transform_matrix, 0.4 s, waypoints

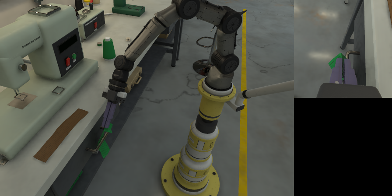R 548 13 159, 50 38 -78, 70 -71 10, 2. Camera 658 571 771, -34 -67 -65, -90 43 2
matrix: 0.513 0.700 0.497 0.548 0.600 -0.706 0.377 0.013 0.614 0.105 -0.782 0.159; gripper: 0.002

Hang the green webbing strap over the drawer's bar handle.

matrix: 0.484 0.697 0.529 0.526 0.630 -0.697 0.342 0.034 0.607 0.168 -0.776 0.081
